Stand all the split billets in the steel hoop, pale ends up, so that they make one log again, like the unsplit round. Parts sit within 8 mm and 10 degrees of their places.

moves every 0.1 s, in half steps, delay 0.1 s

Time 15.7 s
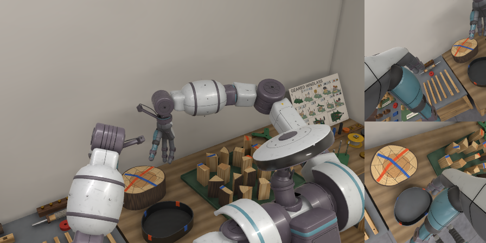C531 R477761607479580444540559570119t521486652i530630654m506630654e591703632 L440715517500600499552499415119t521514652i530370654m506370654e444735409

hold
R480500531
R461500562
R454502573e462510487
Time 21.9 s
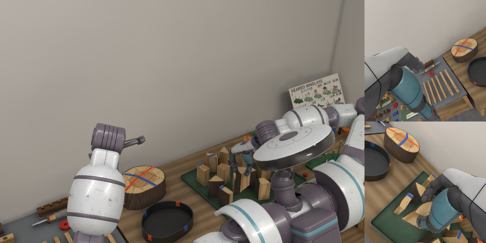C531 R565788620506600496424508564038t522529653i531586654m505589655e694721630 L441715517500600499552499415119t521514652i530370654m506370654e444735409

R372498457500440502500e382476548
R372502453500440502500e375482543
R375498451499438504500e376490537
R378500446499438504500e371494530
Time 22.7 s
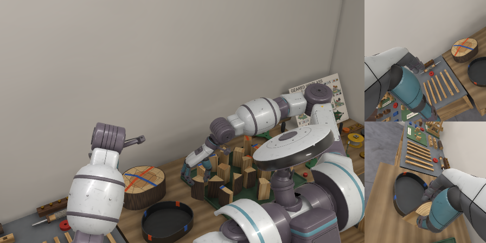C531 R515785599507600502402507483038t522529653i531586654m505589655e642714644 L440715517500600499552499415119t521514652i530370654m506370654e443735409

R412506399500440500500e364530498
R416512402500442500500t500516497i499492499e362538490
R418516414500446500500e369540483
R427518432498454498500e382538477
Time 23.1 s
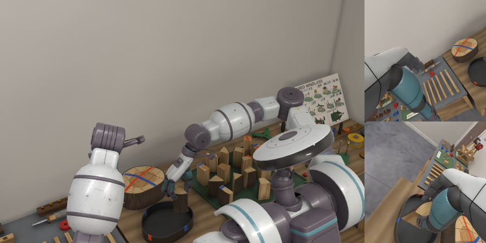C531 R496787579506600506418508443038t522529653i531586654m505589655e613719643 L440715517500600499552499415119t521514652i530370654m506370654e444735409

R437516452498462498500e405534477
R459512470500476500500
R482506487500490502500
R498500500500498502500
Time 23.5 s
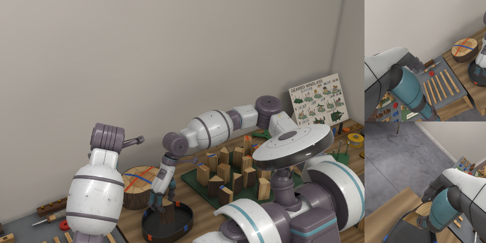C531 R483790568506600507437509423038t522529653i530586655m505589655e592726639 L440716517500600499552499415119t521514652i530370654m506370654e444735409

hold
hold
hold
R492506501
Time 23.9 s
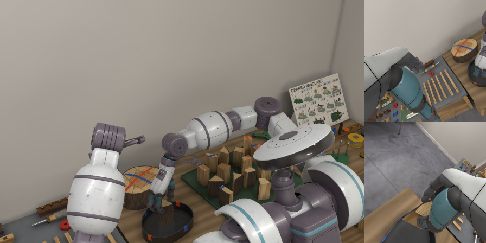C531 R483790568506600507438509422038t522529653i530586655m505589655e592727639 L441715517500600499552499415119t521514652i530370654m506370654e444735409

R485512503498498502500
R489512504
R495512503
R500518500
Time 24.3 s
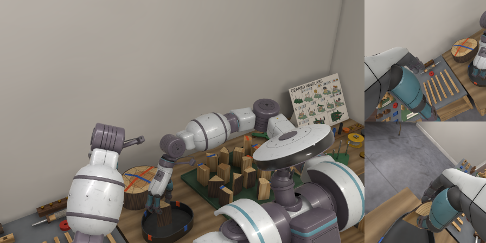C531 R481792568505600506438508422038t522529653i530586655m505589655e591729639 L440716517500600499552499415119t521514652i530370654m506370654e444735408

R500528500
R500538502
R499546506e500518502
R499546506
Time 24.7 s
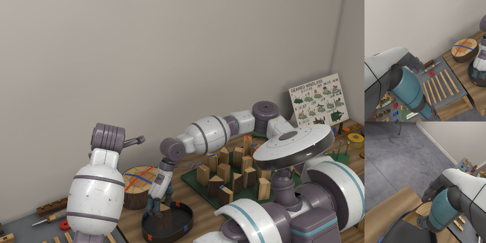C531 R480798568505600506438508422038t522529653i530586655m505589655e591733639 L440715517500600499552499415119t521514652i530370654m506370654e444735408

R499540506
R500538502
R500538500
R501544496e496518499
